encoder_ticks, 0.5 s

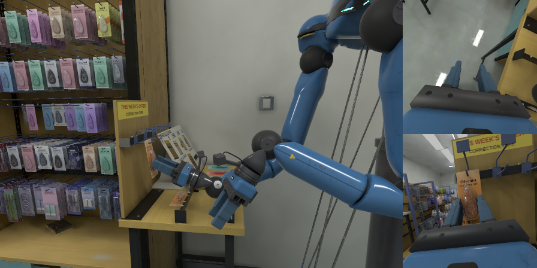R joints -28 13 66 36 43 138, 656 -10 199, 92 3 39, 1 -100 5, 36. L joints -13 -17 132 -15 -84 -156, 429 195 117, 55 14 -82, 24 -97 0, 40. Torso joints 693. Base. Camera 384 719 410, 15 -98 -14, -99 -15 -2
1728,2194,2794,2462,2540,3616,36,1904,1853,3553,1879,1097,273,40,693,0,0,2048

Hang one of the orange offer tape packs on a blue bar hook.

1754,2292,2610,2353,2643,3731,0,1903,1852,3554,1879,1097,273,40,693,0,0,2048
